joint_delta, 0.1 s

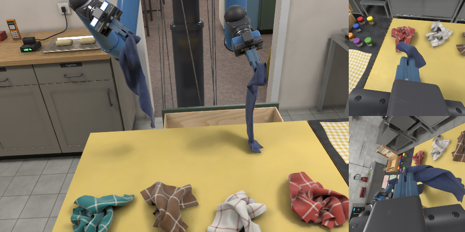R joints 22 22 127 64 -98 19, 557 -190 1255, 61 72 -34, 32 -62 -72, 3. L joints -10 -3 136 -20 -79 3, 533 217 1105, 81 21 -55, 10 -97 -22, 3. Torso joints 741. Base. Camera 1493 -18 1547, -84 -4 -54, -1 100 -7

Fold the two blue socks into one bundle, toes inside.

R500500500500500499497 L555537532544466491497 B500500500
